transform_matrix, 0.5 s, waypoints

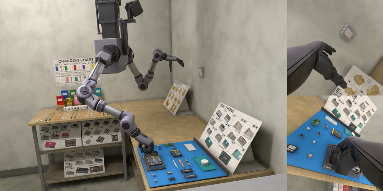R 331 -514 37, 0 0 -100, 99 14 0, 0, tips 15 39 107, 21 49 108, 5 43 71, -11 40 63, -27 38 57. L 480 344 444, 35 24 -91, -93 1 -35, 96, tips 15 12 123, 26 -105 124, 5 -106 125, -16 -106 122, -40 -102 103. Base. Camera 554 -1721 665, -18 96 -22, 98 17 -5
right matrix: -0.141 0.990 0.003 0.331 0.990 0.141 0.001 -0.514 0.001 0.003 -1.000 0.037; gripper: 0.000; thumb: 0.015 0.039 0.107; index: 0.021 0.049 0.108; middle: 0.005 0.043 0.071; ring: -0.011 0.040 0.063; little: -0.027 0.038 0.057
left matrix: 0.073 -0.935 0.347 0.480 -0.971 0.013 0.239 0.344 -0.228 -0.355 -0.907 0.444; gripper: 0.096; thumb: 0.015 0.012 0.123; index: 0.026 -0.105 0.124; middle: 0.005 -0.106 0.125; ring: -0.016 -0.106 0.122; little: -0.040 -0.102 0.103
base: 0.000 0.000 0.000

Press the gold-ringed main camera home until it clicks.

right matrix: -0.140 0.990 -0.001 0.328 0.990 0.140 0.001 -0.511 0.001 -0.001 -1.000 0.042; thumb: 0.015 0.039 0.108; index: 0.021 0.050 0.109
left matrix: 0.073 -0.935 0.347 0.480 -0.971 0.013 0.240 0.345 -0.228 -0.354 -0.907 0.444
